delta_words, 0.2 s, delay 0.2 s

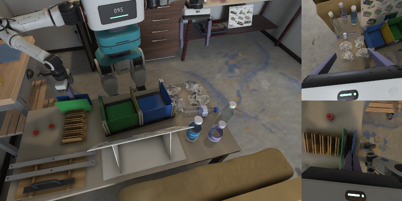R -450 758 616, -1 100 0, -15 0 99, 3. L 233 507 781, 6 90 -43, -99 0 -13, 128. Base. Camera 1616, 1 79 62, 100 -1 0

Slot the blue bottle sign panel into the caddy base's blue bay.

R right 1 up 49 close 3 B500500500
